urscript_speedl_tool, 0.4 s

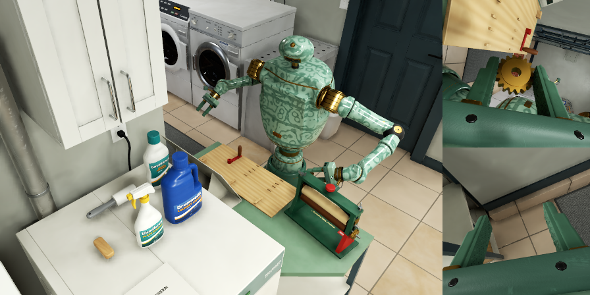R -116 1223 1943, -64 65 -41, -55 -1 84, 62. L 441 1162 1288, -84 38 39, -31 -92 23, 40. Base. Camera 2098, 1 61 79, 100 -1 0

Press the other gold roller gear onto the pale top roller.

speedl(in_tool([0.000, 0.000, 0.000, 0.00, 0.00, 0.00]), a=5) # right
rq_move(112) # right
speedl(in_tool([0.000, 0.001, 0.001, 0.00, 0.00, 0.00]), a=5) # left
rq_move(184) # left
set_base([0.000, 0.026, 0.000])
